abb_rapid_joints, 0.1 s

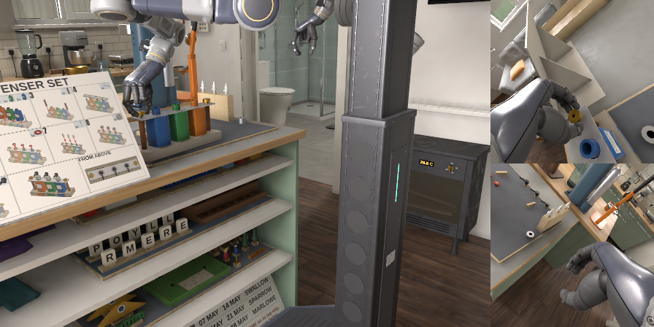R joints 93 69 -57 113 83 -90 -3, 388 -375 1146, 0 0 -100, 97 26 0, 34, tips 15 22 124, 24 72 126, 6 71 125, -10 40 66, -21 39 59. L joints 48 95 -104 102 70 -105 145, 439 311 1030, 1 0 -100, 2 -100 0, 22, tips 15 -28 124, 24 -64 126, 7 -66 125, -10 -40 66, -21 -39 60. Torso joints 666. Base. Camera -580 916 1247, 67 -67 -32, -71 -70 -3
T_ROB_R: MoveAbsJ [92.6,69.5,-57.4,113.3,83.2,-89.9,-2.6], vmax, fine, tool0;
T_ROB_R: g_MoveTo 34.3;
T_ROB_R: Set_thumb [14.9,22.2,124.2];
T_ROB_R: Set_index [23.7,71.6,125.6];
T_ROB_R: Set_middle [6.2,71.4,125.2];
T_ROB_R: Set_ring [-9.9,40.1,65.8];
T_ROB_R: Set_little [-21.1,39.4,59.1];
T_ROB_L: MoveAbsJ [47.7,94.8,-104.4,102.3,70.3,-105.2,145.1], vmax, fine, tool0;
T_ROB_L: g_MoveTo 21.9;
T_ROB_L: Set_thumb [15.3,-28.2,124.5];
T_ROB_L: Set_index [24.0,-64.3,125.6];
T_ROB_L: Set_middle [6.6,-65.9,125.3];
T_ROB_L: Set_ring [-9.8,-39.9,66.2];
T_ROB_L: Set_little [-21.1,-38.9,59.5];
Set_torso [666.0];
Set_base [0.0,0.0,0.0];

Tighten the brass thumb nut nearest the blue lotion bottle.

T_ROB_R: MoveAbsJ [92.4,70.2,-56.7,113.2,84.0,-90.3,-2.3], vmax, fine, tool0;
T_ROB_R: g_MoveTo 34.4;
T_ROB_R: Set_thumb [15.1,22.3,124.2];
T_ROB_R: Set_index [23.6,71.6,125.6];
T_ROB_R: Set_middle [6.2,71.5,125.2];
T_ROB_R: Set_ring [-10.0,40.0,65.7];
T_ROB_R: Set_little [-21.5,39.3,58.5];
T_ROB_L: MoveAbsJ [46.4,97.2,-105.3,100.8,74.3,-105.1,146.7], vmax, fine, tool0;
T_ROB_L: g_MoveTo 5.7;
T_ROB_L: Set_thumb [15.3,-34.2,122.5];
T_ROB_L: Set_index [23.0,-60.3,124.6];
T_ROB_L: Set_middle [6.6,-62.9,124.3];
T_ROB_L: Set_ring [-9.8,-39.9,65.2];
T_ROB_L: Set_little [-21.1,-38.9,58.5];
Set_torso [661.0];
Set_base [-0.2,-0.1,0.0];
